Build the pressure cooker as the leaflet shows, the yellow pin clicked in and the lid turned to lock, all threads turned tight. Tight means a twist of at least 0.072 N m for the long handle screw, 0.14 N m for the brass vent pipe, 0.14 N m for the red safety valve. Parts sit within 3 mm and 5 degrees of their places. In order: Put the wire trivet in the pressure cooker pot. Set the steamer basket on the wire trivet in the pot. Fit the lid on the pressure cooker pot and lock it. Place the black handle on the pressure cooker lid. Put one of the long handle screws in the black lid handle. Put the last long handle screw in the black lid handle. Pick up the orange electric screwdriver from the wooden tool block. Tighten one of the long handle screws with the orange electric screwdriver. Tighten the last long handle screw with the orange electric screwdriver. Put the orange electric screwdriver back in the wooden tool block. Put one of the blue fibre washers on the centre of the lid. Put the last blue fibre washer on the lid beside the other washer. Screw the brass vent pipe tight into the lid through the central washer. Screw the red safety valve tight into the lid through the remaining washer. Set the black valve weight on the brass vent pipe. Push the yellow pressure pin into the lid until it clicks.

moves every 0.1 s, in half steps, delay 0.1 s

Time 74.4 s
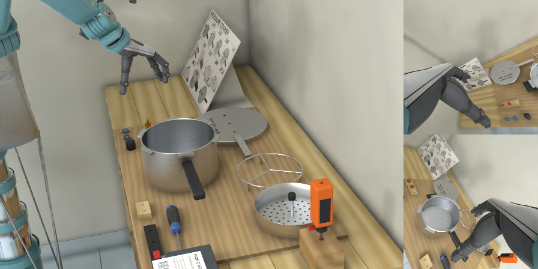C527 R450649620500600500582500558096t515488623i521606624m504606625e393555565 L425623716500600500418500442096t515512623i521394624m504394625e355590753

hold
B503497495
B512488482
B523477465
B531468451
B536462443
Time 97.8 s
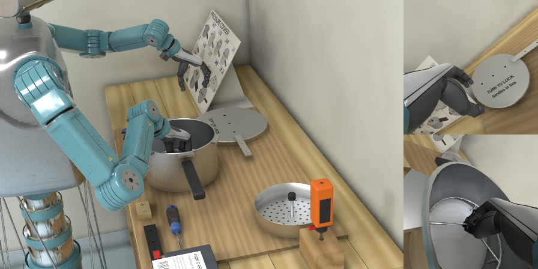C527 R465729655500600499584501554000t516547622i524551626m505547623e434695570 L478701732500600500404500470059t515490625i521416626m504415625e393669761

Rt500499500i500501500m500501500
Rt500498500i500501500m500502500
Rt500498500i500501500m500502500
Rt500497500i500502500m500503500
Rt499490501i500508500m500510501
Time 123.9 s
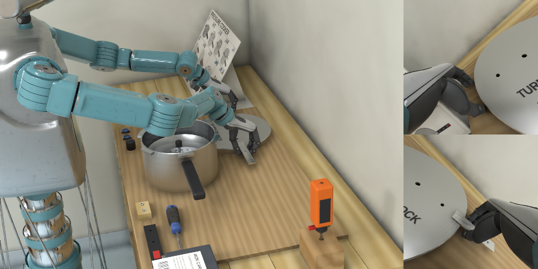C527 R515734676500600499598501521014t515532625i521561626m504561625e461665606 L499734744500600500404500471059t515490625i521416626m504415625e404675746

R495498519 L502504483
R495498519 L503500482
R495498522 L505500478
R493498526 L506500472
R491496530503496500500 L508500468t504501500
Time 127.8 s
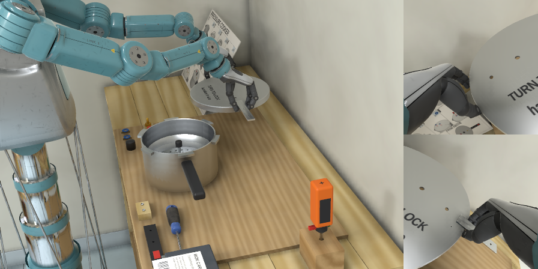C527 R514698679499600497598501519015t515532625i519562626m504562625e443636622 L499699742499600502405499469058t508488624i516413625m504418625e405639728

Lt507499500i505505500
hold
R486486521 L503488462495502497500t507499501m501499500
R479486506507488499500 L487490446495498497500i505504501
R471488493507484499500e507534435 L472490427496496498500t507500501
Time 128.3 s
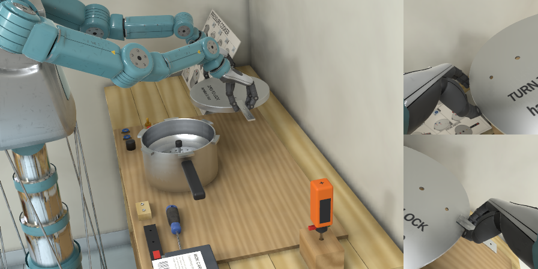C527 R514698678499600497598501519015t515532625i519562626m504562625e443637621 L498699740499600502406499467060t508489624i516413625m504417625e404640729

R464488481506480501500 L460490416497494497500
R460490476506478501500 L454490408497490497500t507497500i505506500m500501500
R459490474506478501500 L450490407495490497500t508493500i505509500m500502500
R457490473506478501500 L450490404495490497500t508488500i505512500m500503500
R456490471506478501500 L450490404496490498500t508491500i505510500
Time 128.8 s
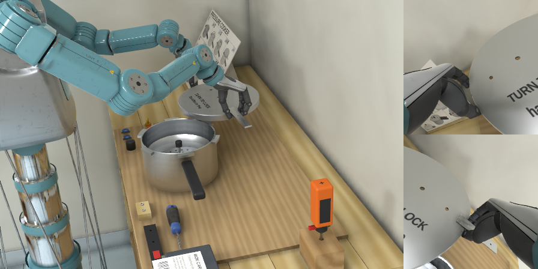C527 R508698665500600497595501532015t515532625i519562626m504562625e443646600 L485699725499600502410500456059t507489624i516412625m504417625e392654727

R456490471506478501500 L449490402496490498500t508494500i505508500m500501499e475524482
R457492473504478502500 L449490402496490498500t509497500i505507500m500499499e479520484
R456492474505476503500 L450492404495490497500t509498501m501498500e479522471
R453492474505476503500 L450490404495490497500t509499501i505506501
R453492474506476501500 L450488404496490498500t509500501
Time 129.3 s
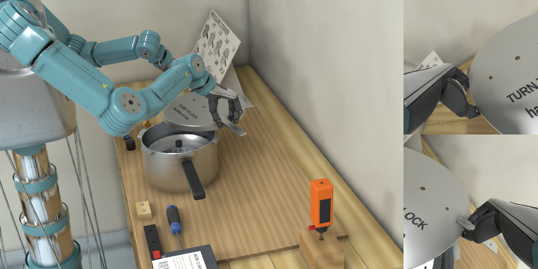C527 R500697651500600497589501545015t515532625i519562626m504562625e440650580 L469699707499600502418500443059t506488623i516412625m504418625e384661722

R451494475506478501500 L452490403496490498500i505505501m500499500
R450496473505478503500 L453490404495490497500t509500501
R449496475505476503500 L453490404495490497500t509499501i505506500
R451496478505478503500 L457488409496492498500t509498501i505507500
R453496484505480503500 L464488418497492497500t510495501i505508500m501501500e497504458
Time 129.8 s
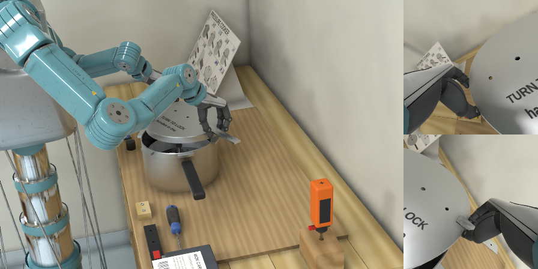C527 R492697638502600497581500558015t515532625i518562626m504562625e436648563 L454699689499600501427500431060t505489624i516412625m504417625e376667711

R458496493505482503500 L473488429496494495500e508498478
R462498500504484505500 L483488441495498497500e513496484
R466498509 L495488455495500497500t510497501i506507501e511496486
R473498517 L504488466t510498501e515494493
R476498522505492503500 Lt510499500i506506500m501500500e516492497
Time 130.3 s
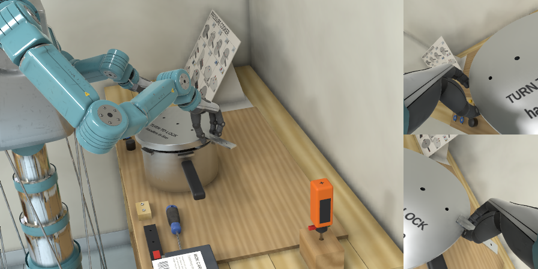C527 R488697631501600497577501564015t515532625i518562626m504562625e433645554 L446699678498600501433500426059t505488624i515411625m504417625e375668705

hold
Lt510497500i506507500
Lt510498501
Lt510499501i506506501
hold
Lt510500501
Li506505500m500499500
hold
R476502525507494505500 L514490479497506497500t510500501
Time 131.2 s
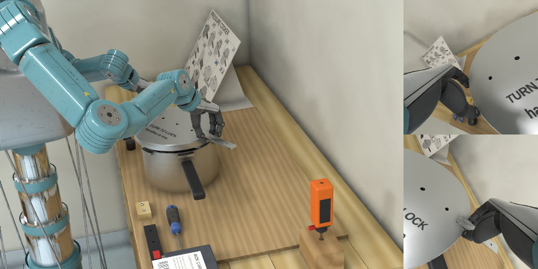C527 R488697631501600497576501565015t515532625i518562626m504562625e433645553 L446699678498600501433500425060t505489623i515412625m504417625e376668706

R478510523 L514496479499506498500i506505501
R478516520508492507500 L514500476t510501501
R479520522508492507500 L514500476499506498500e516494495
R478518523 L512502477t510500501e518492500
R476516525 L514504479t510497501i506507500m501501500e517492505
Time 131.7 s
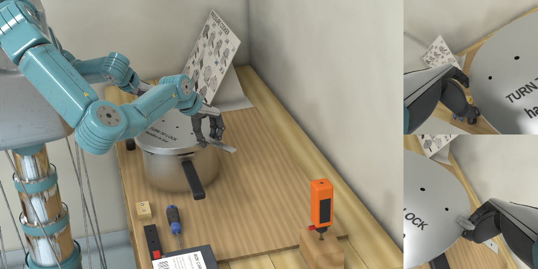C527 R488700630500600498576501565015t515532625i518562626m504562625e432645553 L445701677496600503434500425061t505489623i515411625m503416625e377667705

R476516525 L512506480495506497500t510496501i506508500e511494501
R477516526 L513506481
R479514525 L515504480
R479512525 L514502479t510498501i506507501
R479508525 L514498479t510499501i505506501
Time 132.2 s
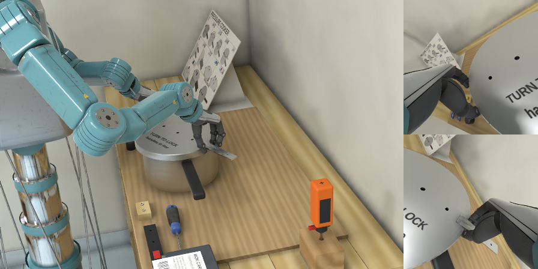C527 R488705630499600499576502565015t515532625i518562626m504562625e431647554 L445706677496600503434499425060t505489623i515411624m504416625e377667707

L514494479
R476502525 Lt510500501
Lt510499501
Lt510498501i506507501
Lt510497501i506508501
Lt510496501
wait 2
R472502520505500506500 L517492483497512497500t510496501
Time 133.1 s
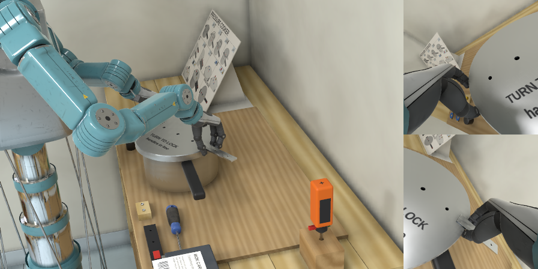C527 R488706630500600499576501565014t515532625i518562626m504561625e431647554 L446706677496600503434499425060t505489623i515411625m504417625e377667707

R467502516504508505500 L522490490497520497500
R460502512505514503500 L528490493495526497500
R456500510505518503500 L532492495495532497500
R454502509505522503500 L536492494496536495500
R452502511505524503500 L536492494496536495500
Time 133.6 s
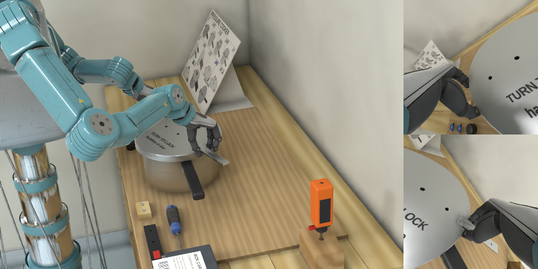C527 R484706627499600499585501552014t515533625i518562626m504562625e427649552 L449706680496600503423499437060t506489623i515412625m504417625e378666712

R452500511505524503500 L536490491495536497500
R453500512505524503500 L534490488495538497500
R456500515505522503500 L531492485495536497500
R458500518504518502500 L529492482496532498500
R465500521506512501500 L524492478496526498500t509495501
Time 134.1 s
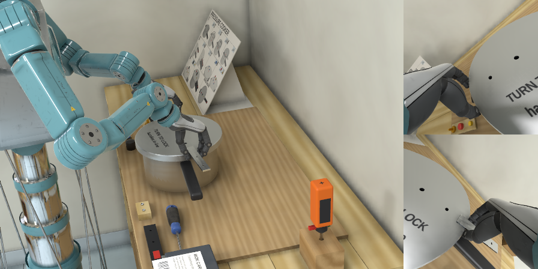C527 R477706624499600499596501528014t514533625i518563626m504562625e420654552 L456706684497600504409499458060t506489623i515411625m504417625e379664720

R472500523507506502500 L517492476495520497500m501501500
R478500523505500503500 L513492474495514497500
Li506509500e511494501
hold
hold
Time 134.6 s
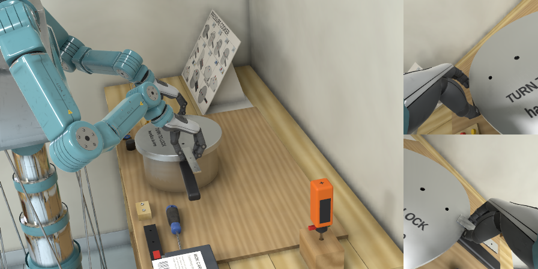C527 R474706623499600499598501521014t514533625i518562626m504562625e418656552 L458706685498600505406499465060t506489624i515412625m504417625e381662723

hold
Lt509496501i506507501
Lt509497501
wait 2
R483498524506498501500 L507492471493512498500t509494500i505509500
R479498522506502501500 L510492471493516498500t509493500i505510500m500501500
R478496523506502501500 L510492471496516498500
R480496524507500502500 L507492471496514498500t509494501i506509500
R483498524507498502500 Lt509496501i506508500m501500500
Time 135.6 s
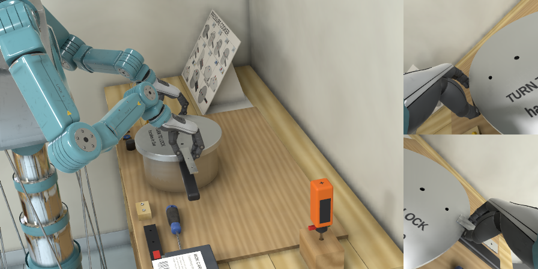C527 R472706623500600499599501517014t514533625i518562626m504562625e416656552 L459706685497600505405499470059t506489623i515412625m503417625e382662724

Lt509498501i506507501
Lt509499501i506506501
Lm501500500
hold
Lt509496501i506508500
Lt509494501i506509500m500501500
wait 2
R491496515 L502492483t509497501i506508501
R493496503 L499492496i506507501m501500500
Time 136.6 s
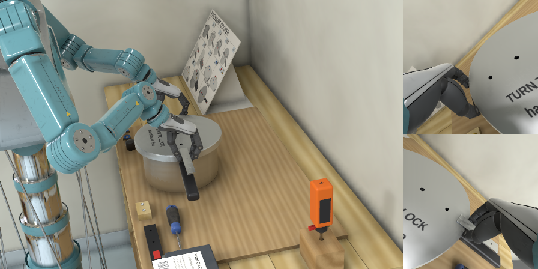C527 R472706623499600500599501515014t514533625i518562626m504562625e416657552 L460706685497600504404499471059t506489624i515411625m503417625e382661725

R496496495 L495492507t509498500
R498496488i501498500 L494492512
R500498490t499500500i499500500m500500501 L498496510499504498500
Ri499501500m500501500 L499498506t502500500
Rt499499500i499501500m500502500 Li500500499
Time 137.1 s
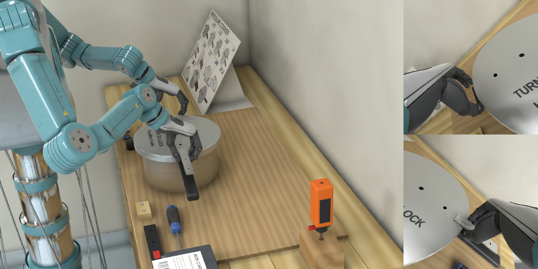C527 R471705621499600502598501517015t516532625i520563626m504562626e415655549 L459705688499600502403499474054t515487624i521418626m504417625e380661728

R500496497t500498500i499502500 L500496503t500504500i500498499m500499500
R499480498497498500500t500497500i499503500m500503500 L500478503i500498500
R500472500t500494500i499506499m500506500 L500466503
R500482500t500489500i501511499m500511499 L500478500m500499500
Ri502509499m500511499
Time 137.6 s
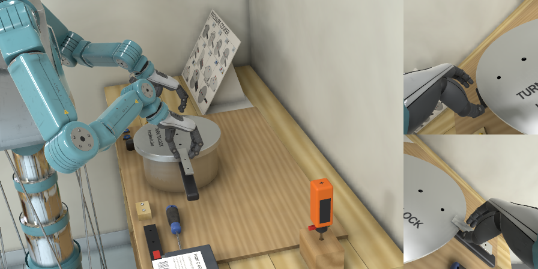C527 R471701620499600501598501518025t515528625i518568626m504567626e416654548 L459701688499600502403500474059t515490624i521416625m504416625e380660729

Ri502505500m500506500
R500500500m500501500 L500500500
R500498500 L500498500
R500480500500498500500m500499500 L498484501
R500458500499496498500 L498464504
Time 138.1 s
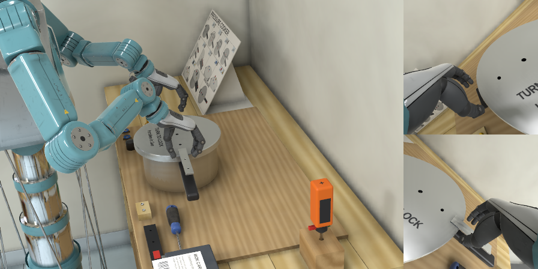C527 R471701620499600501598501518041t515519625i521575626m504575625e416654548 L459700688499600502403499475060t515491624i521416625m504416625e381660729

R500450500 L491452520500508500500
R500454500499498498500 L483452542499516498500
R498470501499498498500 L474464563497522500500
L465480575497526500500
L464492576497526500500
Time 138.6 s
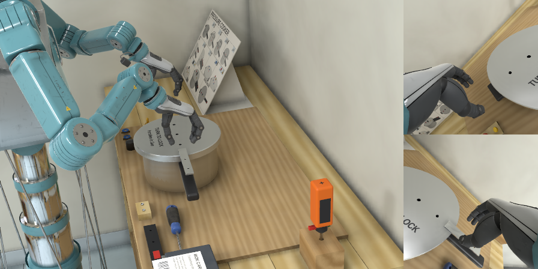C527 R471691620500600500598500521041t515519625i521575626m504575625e419651547 L454690698499600501401500487060t515491624i521416625m504416625e377657739

L467494568497524500500
L476494553498520501500e461464557
L483496537500514500500
L491498520
L496500508500502500500
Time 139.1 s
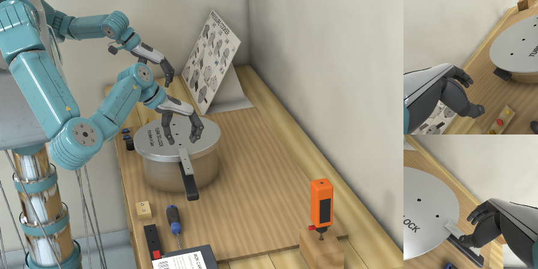C527 R471691620500600500598500521041t515519625i521575626m504575625e419651547 L448688712500600500400500505060t515491624i521416625m504416625e365649756

hold
hold
hold
B499494500
B497481500
R502500496 B495467501
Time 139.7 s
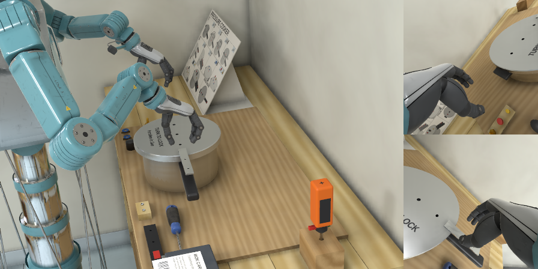C527 R471691619500600500598500521041t515519625i521575626m504575625e419651547 L448688712500600500400500505060t515491624i521416625m504416625e364648756

B493455501
B492447500
L500500497 B492443500
B492445501
B493452501
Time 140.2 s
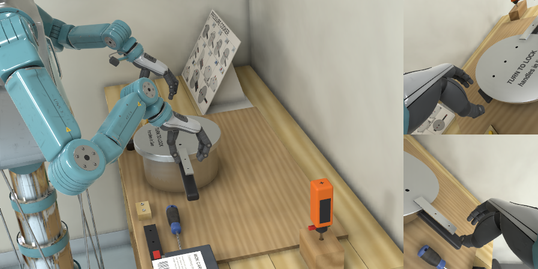C527 R477691592500600500598500521041t515519625i521575626m504575625e424651522 L453688684500600500400500505060t515491624i521416625m504416625e368648731

B494463501
B496476500
B499490500
hold
hold
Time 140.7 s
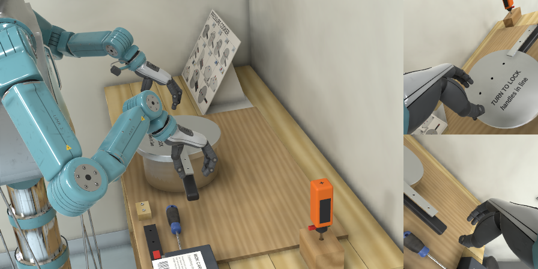C527 R479691577500600500598500521041t515519625i521575626m504575625e427651504 L455688669500600501400500505060t515491624i521416625m504416625e372648713

hold
hold
hold
hold
hold
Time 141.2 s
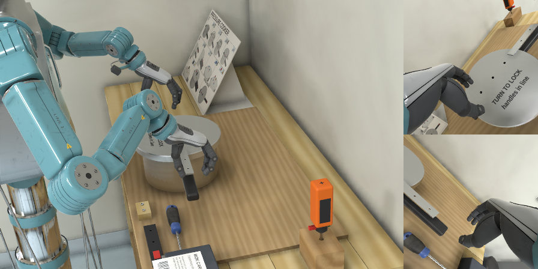C527 R479691578500600500598500521041t515519625i521575626m504575625e427651505 L455688670500600500400500505060t515491624i521416625m504416625e371648714

Li500499500m500501500
Lt500505501i498493501m500511497
Lt500513501i496486500m501532479
Lt500518500i495483499m501538461
Lt500517498i496485497m501527456
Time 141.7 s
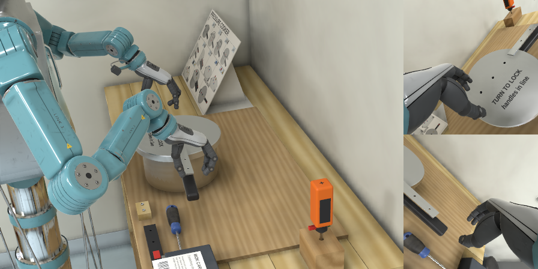C527 R479691578500600500598500521041t515519625i521575626m504575625e427651505 L455688670500600500400500505062t515499625i519406626m505438614e371648714

hold
Lm501502487
Lm501501495
hold
hold
hold
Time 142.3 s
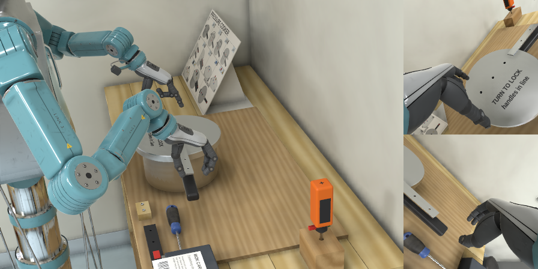C527 R479691578500600500598500521041t515519625i521575626m504575625e427651505 L455688670500600500400500505072t515512623i516394623m506457575e371648714

R479502494t500497500i501503500m500503500 Lt500491501i499511502
R457504486t500493500i501507500m500507500 Lt500485502i499517501
R440514477 Lt500485500i500517496
R432528473 Lt500488494i500514489
R434552476 Lt500489487i501512483
